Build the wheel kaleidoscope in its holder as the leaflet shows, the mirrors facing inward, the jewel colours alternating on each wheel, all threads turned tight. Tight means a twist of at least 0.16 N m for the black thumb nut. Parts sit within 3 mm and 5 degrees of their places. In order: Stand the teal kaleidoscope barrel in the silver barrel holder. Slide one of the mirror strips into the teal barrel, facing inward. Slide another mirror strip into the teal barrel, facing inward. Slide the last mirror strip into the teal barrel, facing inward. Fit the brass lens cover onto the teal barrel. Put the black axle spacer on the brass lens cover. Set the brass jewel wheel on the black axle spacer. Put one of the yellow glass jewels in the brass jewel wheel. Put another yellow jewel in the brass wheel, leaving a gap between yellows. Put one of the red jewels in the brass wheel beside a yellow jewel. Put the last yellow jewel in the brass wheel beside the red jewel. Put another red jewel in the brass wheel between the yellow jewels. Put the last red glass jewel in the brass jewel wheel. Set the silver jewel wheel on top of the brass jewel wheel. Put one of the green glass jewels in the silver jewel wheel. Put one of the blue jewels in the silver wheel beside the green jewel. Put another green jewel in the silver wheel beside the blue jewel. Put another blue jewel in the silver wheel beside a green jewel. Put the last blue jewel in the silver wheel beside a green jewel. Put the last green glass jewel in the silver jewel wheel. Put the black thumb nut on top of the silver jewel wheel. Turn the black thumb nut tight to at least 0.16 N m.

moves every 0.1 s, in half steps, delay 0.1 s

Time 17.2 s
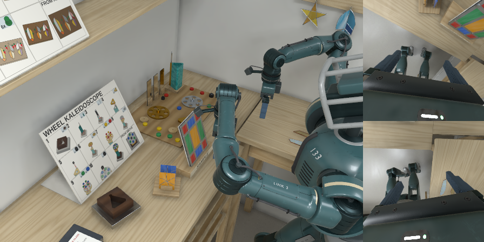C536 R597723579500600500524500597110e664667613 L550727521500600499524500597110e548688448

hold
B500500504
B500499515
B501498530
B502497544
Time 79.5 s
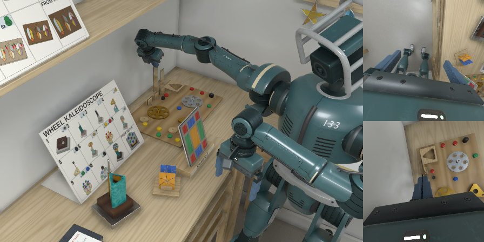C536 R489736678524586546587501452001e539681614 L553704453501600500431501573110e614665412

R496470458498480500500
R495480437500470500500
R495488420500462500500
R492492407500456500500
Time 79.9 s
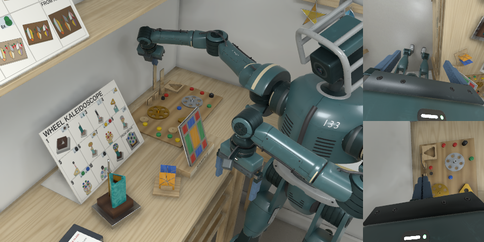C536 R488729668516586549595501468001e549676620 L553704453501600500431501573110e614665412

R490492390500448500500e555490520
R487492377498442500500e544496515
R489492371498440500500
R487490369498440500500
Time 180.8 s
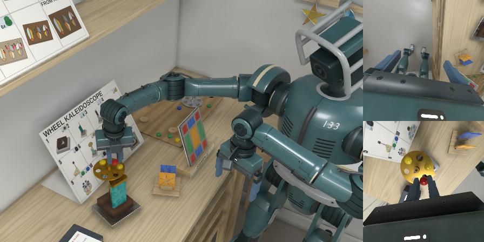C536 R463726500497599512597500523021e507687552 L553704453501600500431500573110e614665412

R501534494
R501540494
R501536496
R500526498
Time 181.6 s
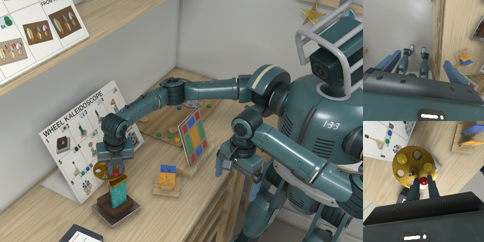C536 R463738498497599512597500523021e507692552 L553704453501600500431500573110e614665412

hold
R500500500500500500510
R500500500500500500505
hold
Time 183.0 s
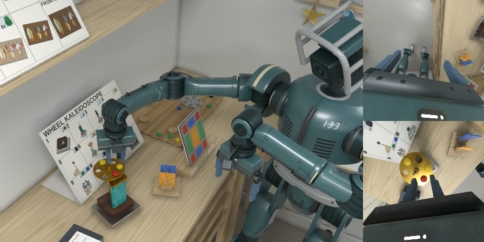C536 R463725503497599512597500526033e507687556 L553704453501600500431500573110e614665412

R509496620484476492500
R509506622480486491500
R512516618478500490500
R517526615478508490500
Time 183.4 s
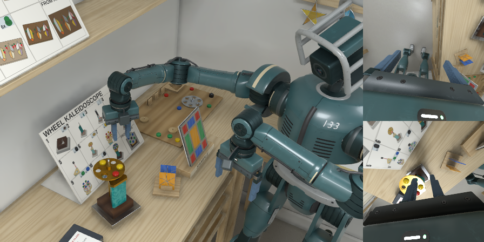C536 R466721527500600498592501540033e513686582 L553704453501600500431500573110e614665412

R528534610480512491500
R542540603482514491500
R556548598482514491500e585466589
R564550592483514494500
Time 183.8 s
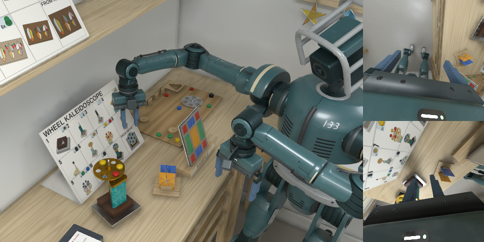C536 R472729551505598482595501532033e529682605 L553704453501600500431500573110e614665412

R569552587485512494500
R574554584487510495500
R577554579486506497500e586480542
R582554576488502497500e586490536
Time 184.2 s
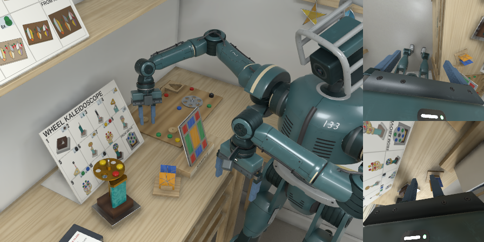C536 R487740571506595470597501523033e549674620 L553704453501600500431500573110e614665412

R583554572489498495500e576496527
R582556570489498495500
R572552559490500498500
R560548548490500498500
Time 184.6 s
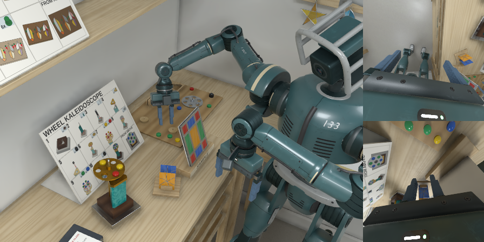C536 R505753587508592461597501523033e566673626 L553704453501600500431500573110e614665412

R543548535
R527552525e507522504
R517556515500500498500
R508556508
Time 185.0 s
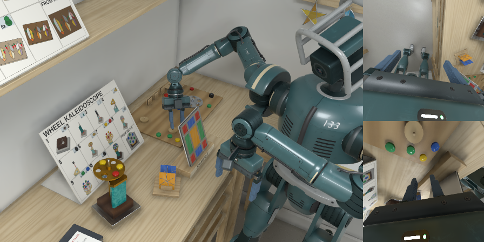C536 R515764595509590457597501522033e573676628 L553704453501600500431500573110e614665412

R503544505
R500528500
R500512500
R500504500
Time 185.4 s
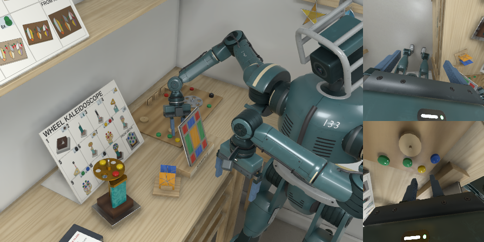C536 R516774596509590457597501522033e570679627 L553704453501600500431500573110e614664412

hold
hold
hold
R500512498
R499524498498498500500
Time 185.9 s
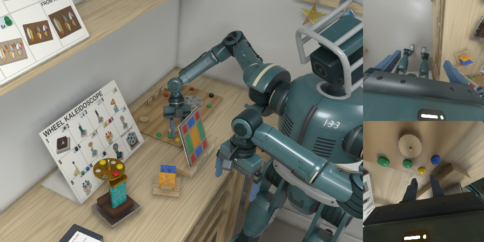C536 R516775596509590457597501522033e570679627 L553704453501600500431500573110e614664412

R498526500
R500522500
R500514500
R500506500
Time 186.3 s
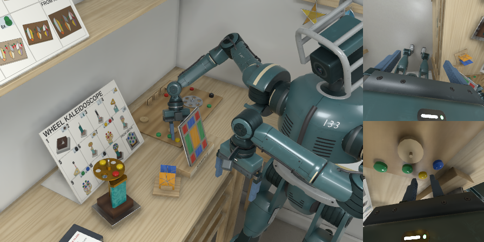C536 R516780595510589456597501523033e567682627 L553704453501600500431500573110e614664412

R500502500
hold
R500500500500500500484
hold
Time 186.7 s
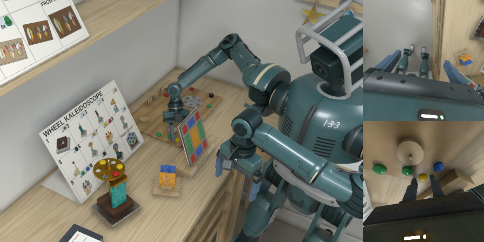C536 R516781595510589456597501523033e567682627 L553704453501600500431500573110e614664412

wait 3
R500500500500500500494
hold
hold
R500484500
R500464500
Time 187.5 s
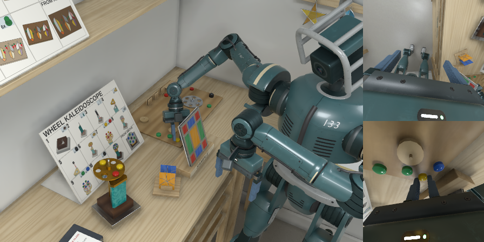C536 R516781595510589456597500523020e567682627 L553704453501600500431500573110e614664412

R500436498
R497410495
R485402476500500500500e525464500
R469408451e501476496
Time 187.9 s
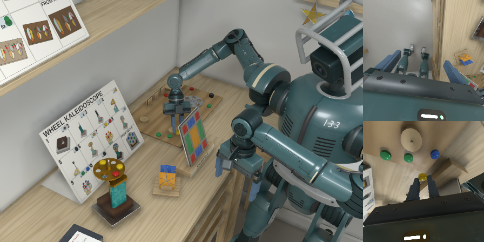C536 R516767595510589456597501523020e572676628 L553704453501600500431501573110e614664412

R454426429e469486492
R444444412e445494488
R441454407e437508486
R439454406
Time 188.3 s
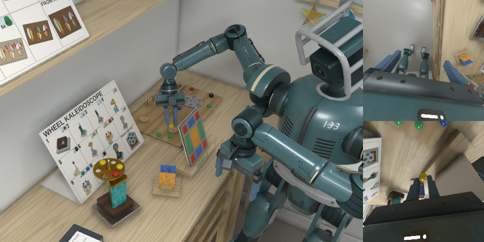C536 R507750581510590457597501523020e566672626 L553704453501600500431501573110e614665412

R439454406
R441456407
R439454406
R438454408
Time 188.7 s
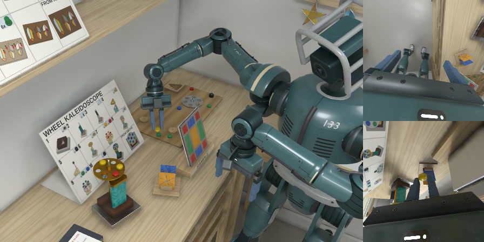C536 R493740560510589456597500524020e550675621 L553704453501600500431501573110e614665412

R439454406
R441456407
R439460406
R437466406
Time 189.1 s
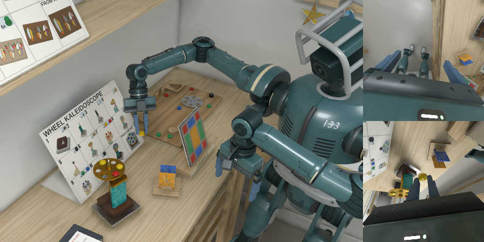C536 R480729540511589456597500524020e533680609 L553704453501600500431501573110e614665412

R436476402
R436484400
R437492404
R442500409e455502398
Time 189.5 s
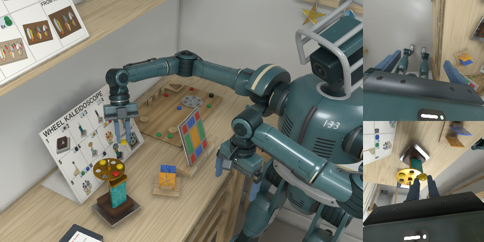C536 R466723519511589456597499524020e517686589 L553704453501600500431501573110e614665412

R451502424
R461500443
R477508468
R489514487
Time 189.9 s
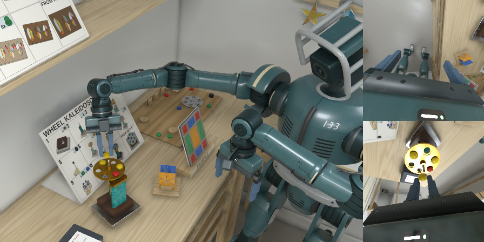C536 R455723502511589456597499524020e509687568 L553704453501600500431501573110e614665412

R494512499
hold
hold
hold
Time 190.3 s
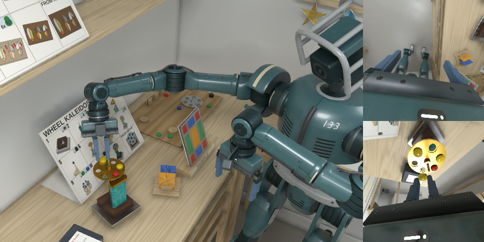C536 R453725500511589456597500524020e508687565 L553704453501600500431500573110e614665412

hold
R502510492
R504522484
R508532477
R508536475
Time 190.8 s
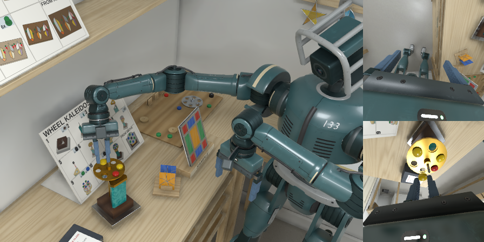C536 R454727498511589456597500524020e508688565 L553704453501600500431500573110e614665412

R505530481
R503520486
R501514494
R500512498501500502500
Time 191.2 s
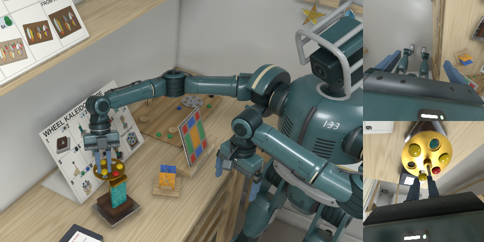C536 R455734494511589456597500524020e508691563 L553704453501600500431500573110e614665412

R500512500
R500512500500500500500
hold
hold
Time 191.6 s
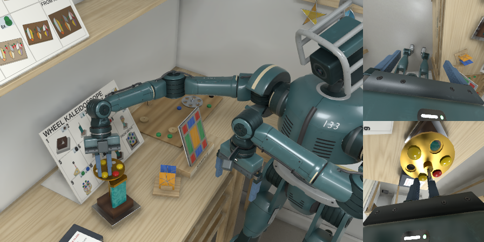C536 R455737494510590457597501524020e508692563 L553704453501600500431500573110e614665412

hold
R500500500500500500510
R500500500500500500505
hold
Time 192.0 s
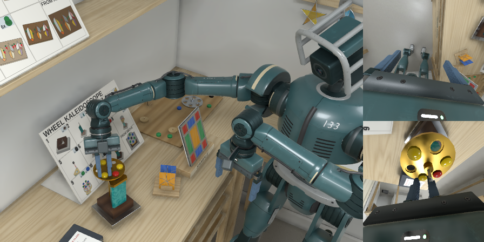C536 R455737494510590457597501524025e508692563 L553704453501600500431500573110e614665412

hold
hold
hold
R500490500
R500476500
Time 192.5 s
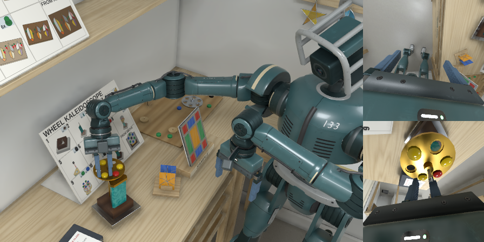C536 R455737494510589457597501524025e508692563 L553704453501600500431500573110e614665412

R503454513502500500508
R509434537504498501500
R516440570508496502500
R524468601514492503500
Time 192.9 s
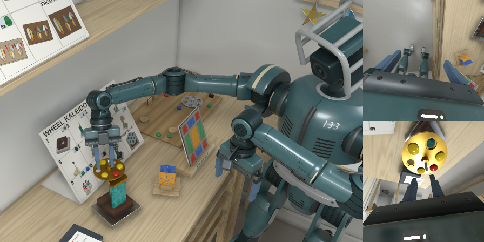C536 R456727497510590458597501524033e509689566 L553704453501600500431500573110e614665412

R528494618516490504500
R529504623516490504500
R531506625517490504500
R531506623517490504500
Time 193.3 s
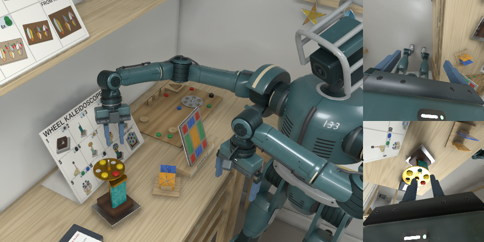C536 R462724522509594468595501530033e514686584 L553704453501600500431500573110e614665412

R529510623516490504500
R529512623515490506500
R529514623515490506500
R528516620515490506500
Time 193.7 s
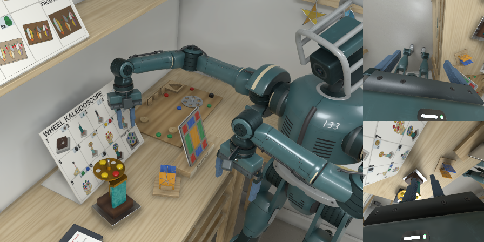C536 R469726549507598481593501537033e525683602 L553704453501600500431500573110e614665412

R528520620515490506500e560486556
R528522620515490506500e564490551
R528522620515490508500e563486545
R528526618515492508500e568486542
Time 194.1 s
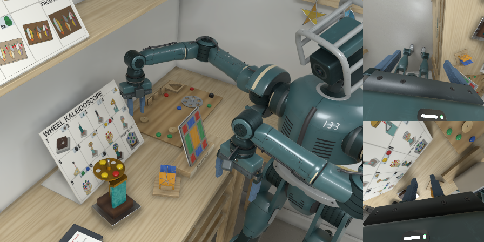C536 R475730575503600492590501544033e540680614 L553704453501600500431500573110e614665412

R526528618515492508500
R526530618515490508500
R526534618515490508500
R527536616515492508500
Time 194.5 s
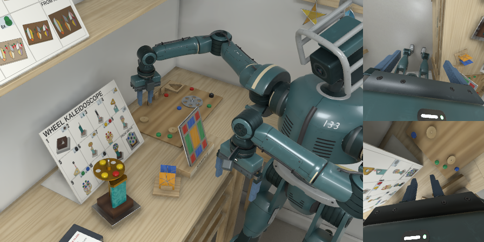C536 R482737602496600503586502551033e554676622 L553704453501600500431500573110e614665412

R525536615514492510500e551500517
R525536613512492509500
R525538613512492509500
R525542613512492509500
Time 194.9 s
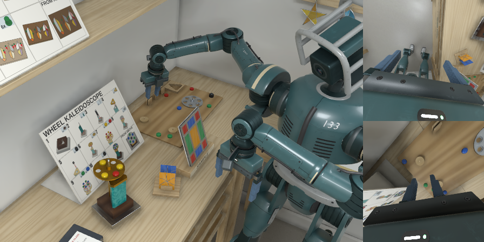C536 R488745627489599513583502556033e566675626 L553704453501600500431500573110e614665412

R524546611512490509500
R524546609512490509500
R524548609512492509500e521532505
R524550609512492509500e519542505
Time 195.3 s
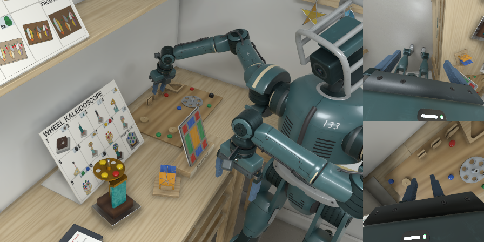C536 R493756652481596521578502562033e573678628 L553704453501600500431500573110e614665412

R523548605512492511500
R522546602512492511500
R518542587510494509500
R514538569507496506500
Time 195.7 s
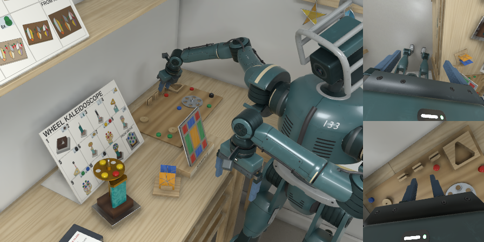C536 R499767675472592527574502567033e575688628 L553704453500600500431500573110e614665412

R508532543505496505500
R502526517
R501518504
hold
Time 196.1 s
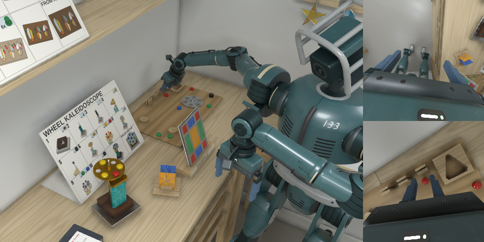C536 R502775686468590530572503569033e574696627 L553704453501600500431500573110e614665412

hold
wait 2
R498500500
hold
hold
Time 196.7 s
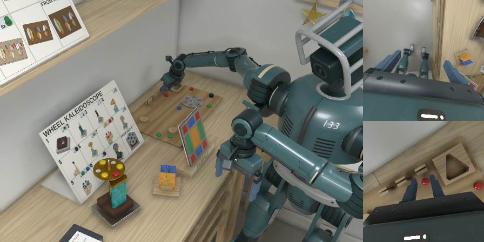C536 R501776686468590530572502569033e573697627 L553704453501600500431500573110e614665412

hold
R500502500
R500506500
R500510500
R500510500
R500510500
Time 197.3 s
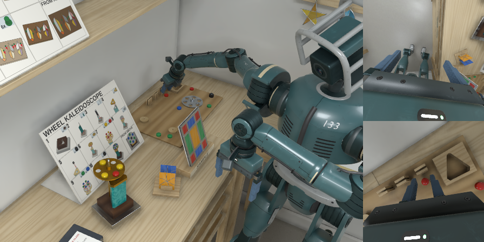C536 R501777686468590530573502569033e573698627 L553704453501600500431500573110e614665412

R500512500
R500512500500500498500
R502510500
R502510500
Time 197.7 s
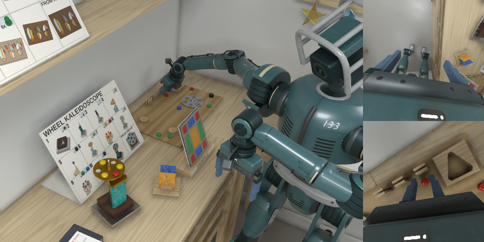C536 R501779686469590530572502569033e572699626 L553704453501600500431500573110e614665412

R502512500
R500510500
R500506500
hold
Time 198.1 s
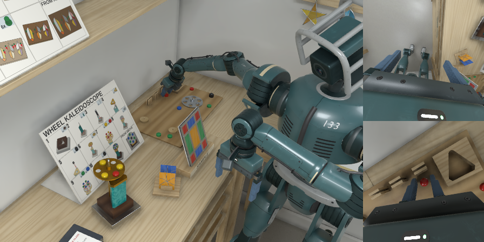C536 R502782686469590530572502569033e571701626 L553704453501600500431500573110e614665412

hold
R500500500500502500484
hold
hold
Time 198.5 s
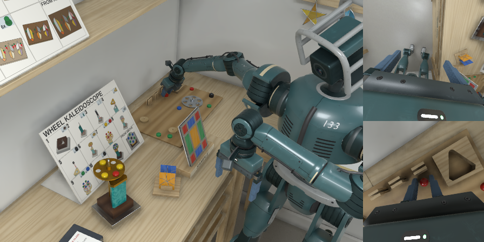C536 R502782686469590531573502568025e571701626 L553704453501600500431500573110e614665412

R500500500500498500493
hold
hold
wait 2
R500484500
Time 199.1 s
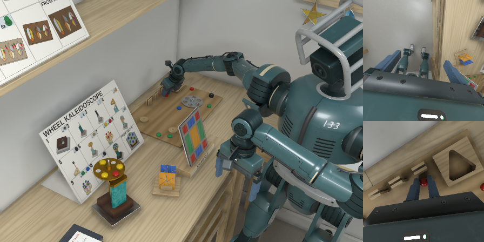C536 R502782686469590530572502569021e571701625 L553704453501600500431500573110e614665412

R500466494
R492454465500498500500
R482450430500494500500
R475452403500492500500
